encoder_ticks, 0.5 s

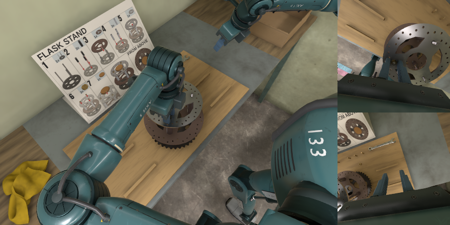R joints 73 64 -69 121 -112 87 61, 460 -272 213, 37 -3 -93, -10 -99 -1, 32. L joints 85 25 -84 104 -93 95 96, 414 53 190, -1 0 -100, 30 -95 -1, 21. Torso joints 425. Base. Camera 186 280 724, 38 -37 -85, -74 -67 -3
2883,2775,1258,3425,769,3043,2737,32,3010,2331,1092,3231,986,3130,3142,21,425,0,0,2048

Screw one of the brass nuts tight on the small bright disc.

2883,2774,1257,3425,769,3044,2737,32,3013,2333,1089,3233,987,3124,2821,0,425,0,0,2048
